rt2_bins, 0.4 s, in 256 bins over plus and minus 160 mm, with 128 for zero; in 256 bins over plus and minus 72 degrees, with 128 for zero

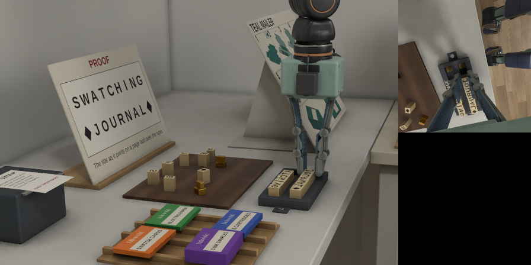R 347 95 43, 1 0 -100, -99 -14 -1, 17. Camera -37 1144 377, 49 -84 -24, -87 -49 -3

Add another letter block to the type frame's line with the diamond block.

0 128 128 128 128 128 128 196
